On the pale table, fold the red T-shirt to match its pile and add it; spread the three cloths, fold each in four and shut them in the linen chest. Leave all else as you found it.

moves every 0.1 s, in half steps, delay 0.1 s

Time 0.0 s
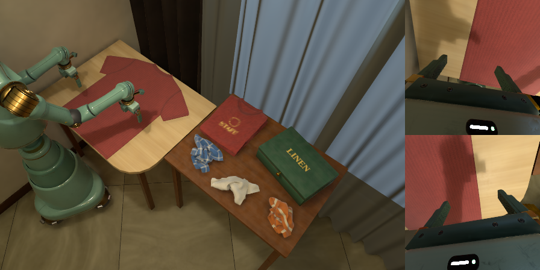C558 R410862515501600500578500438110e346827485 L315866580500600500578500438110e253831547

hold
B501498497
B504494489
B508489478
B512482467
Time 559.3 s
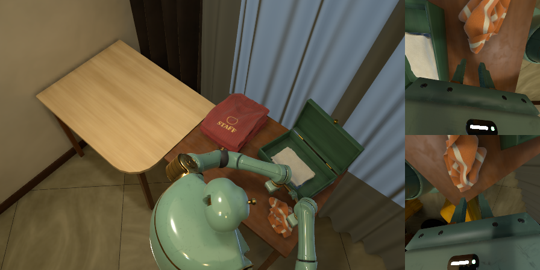C558 R612868367509599505589489545028e600833295 L593868406509599505411510456029e527836437

R473500487 L475500487 B515500500
R475498487 L473498487 B514500500
R479498489 L477498489e490506502 B512500500
R480498491 L481500489 B511500500
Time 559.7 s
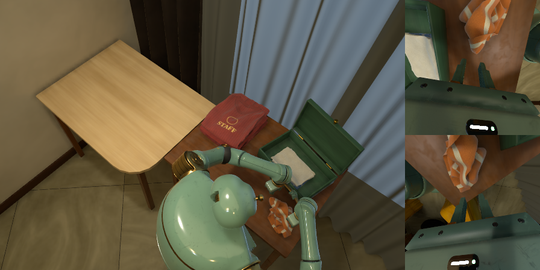C558 R613868367509599505589490545028e606834295 L593868407509599505411510456029e530837441

R484498493e496506494 L484500491 B509500500
R488500495 L488498495 B506500500
R492500496 L492498496 B504500500
R494498496
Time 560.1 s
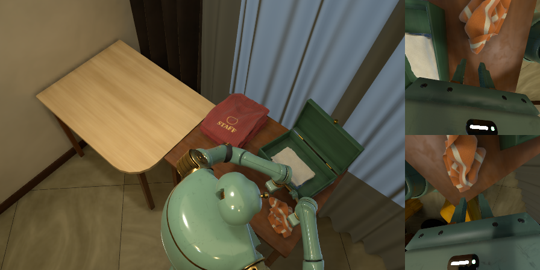C558 R613868367509599505589490545028e608834295 L593868407509599505411510456029e532837443

hold
hold
hold
L500500498500506502500
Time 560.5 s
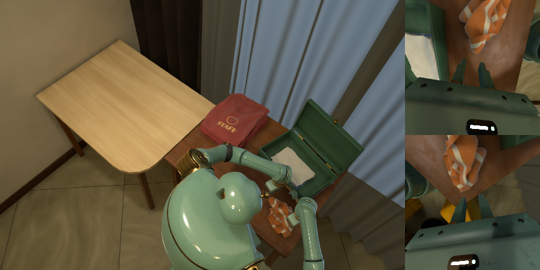C558 R613868367509599505589490545028e608834295 L593868407509599505411510456029e532837443

R500502498502500502503 L500500498500514502500e506492506
R500502496504500504500 L502498498500524504500
R500504494504500506500 L502500496500532506500e512484505
R502504494504498506500 L504500496500534508500
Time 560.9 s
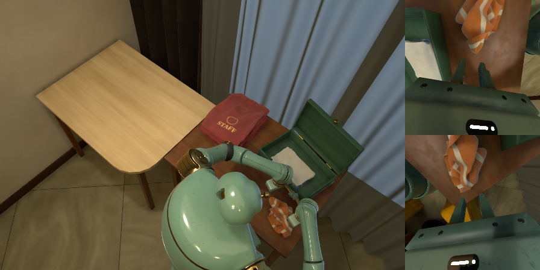C558 R613869366506600507589491545031e607835293 L594868406506600504405507471029e534835444

R502504494504498506500 L504500498500534508500
R500506494504500506500 L504500496500536508500
R502504494504500506500 L504500496502536508500
R502504494504500506500 L504500496502534506500e516484501
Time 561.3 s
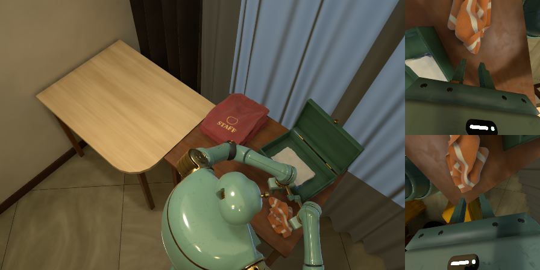C558 R613870365502599510589493545031e606837291 L595868405501600503400502494029e536833443

R500504494504498506503 L506500496500534506500
R500504496504498506500 L506500496500534508500
R500504496504500506500 L504500494500534508500
R502504494504500506500 L504500496500534506500e516484499
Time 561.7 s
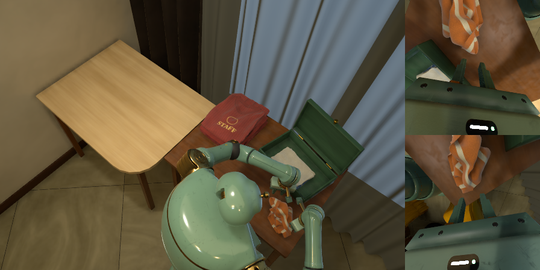C558 R613871364497599513589496546034e605838289 L596869405497600505402496520029e539831442

R500504494504500506500 L506500496500534506500
R500504494506500506500 L506500498502536508500e518484497
R502506494506498504500 L506500496502536508500
R502506494504498502500 L508502496500534506500e516490493
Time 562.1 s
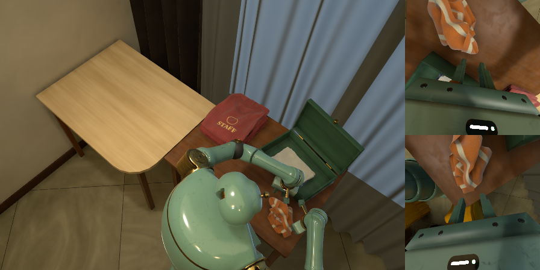C558 R614872363493598517589498546034e603840286 L597869404492599507413489548029e544827441

R502504494504498502500 L508502496500534506500e516488493
R500504494504498504500 L508502496502534506500e514490489
R500504494504500504500 L508502496502534506500e513496485
R500506494506500502500 L508504494500534506500e513494487
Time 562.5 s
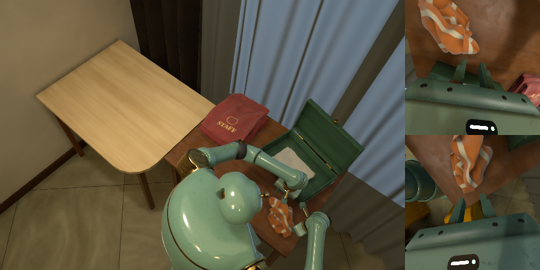C558 R614873362491597520588499547034e601841284 L599870403490599511429485568029e547825439

R500506494506498502503 L510506496500536508500e516490491
R502504496504498502500 L510504496502536506500
R500506496504498502500 L510504494502534506500
R500506494504498502500 L510504496500534506500e511494485
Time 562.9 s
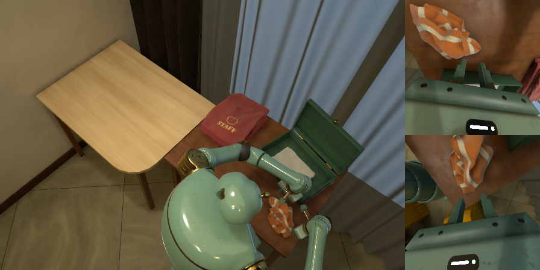C558 R614875361489597523588498548037e600842282 L601871402488598514448481583029e550824437

R500506492504500504500 L508504496500534506500e514490489
R502506494504500504500 L508504496502534506500e511494487
R502506494506498502500 L510506496502534508500
R502504494506498502500 L510504496500536508500
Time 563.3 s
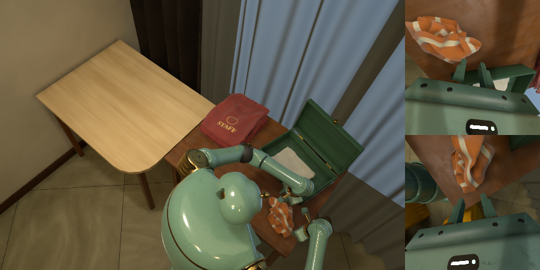C558 R615876359487595527587498549037e598844279 L604872401486597519475478594029e553823433

R500506494504498504500 L506504496498534510500e509498486
R500506496504498504500 L506504494498534510500e514490489
R502506496 L508504496498534510500
R500506496504500502500 L508504496498534510500
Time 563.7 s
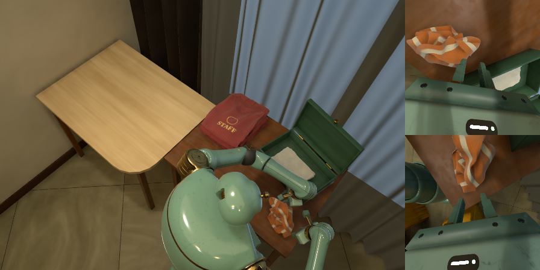C558 R615877358484594530587499550037e596844278 L605873400484596522499478597029e555822430

R500506494504498504500 L506504496498532510500
R500506494504498504500 L506506496500532510500e509496484
R502506496504498502503 L508506496500534510500e511488485
R502506494504498502500 L508504498498534510500
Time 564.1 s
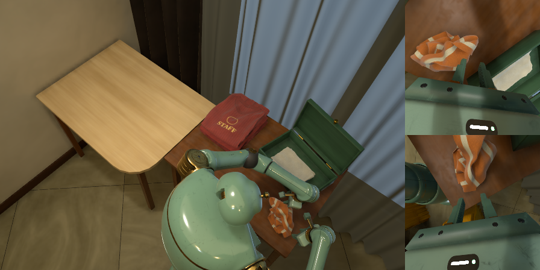C558 R615879357482593532586499551037e595845276 L607875399482595526525479595029e557822427

R500506494504500504500 L506502498498532510500
R500504496502500502500 L502502498498520506500
L500500498500506502500
hold
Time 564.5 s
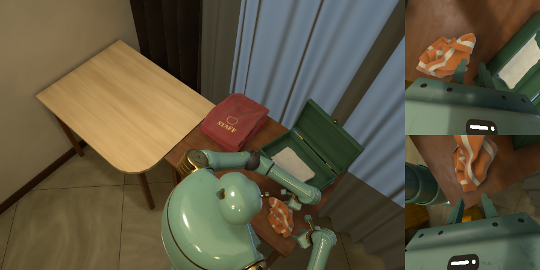C558 R615880356480592534586500551040e594846275 L608875399482594528543482588029e558821424

hold
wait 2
R500502500502500502500 L504502500500514504500
R502504498504498504500 L508504498498528508500
R502506498 L506504496498526508500
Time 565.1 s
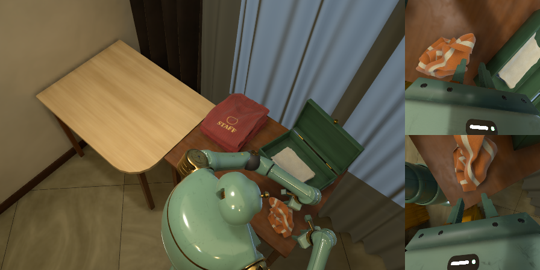C558 R615880357480592535586500552040e594846275 L608876399482594529547482587029e558821423

R500504498502500502500 L502502498500518506500
L500502500
L500500500
L500500500500500500500
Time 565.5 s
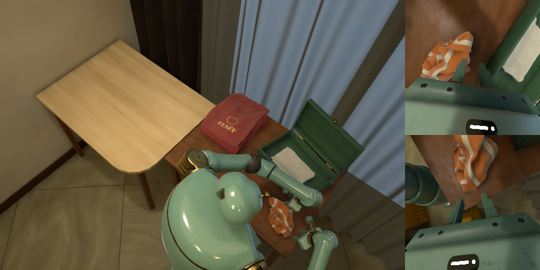C558 R616881356478591536585500552040e593846274 L609876398481593531559485579029e559822420

hold
L500500500500500500497
L506508504498502502500
L512518507498506504494
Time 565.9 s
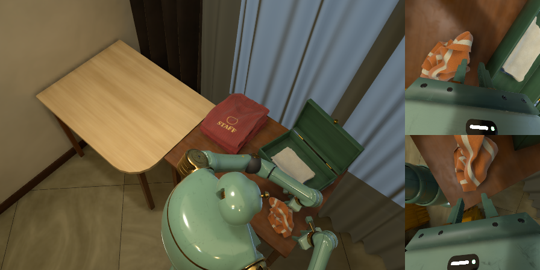C558 R616881356478591536585500552040e593846274 L610877398481593531560485579026e559822420

L517528511496508506500
L517536511494510508500
L508540510496510506500
L498540506498506504500
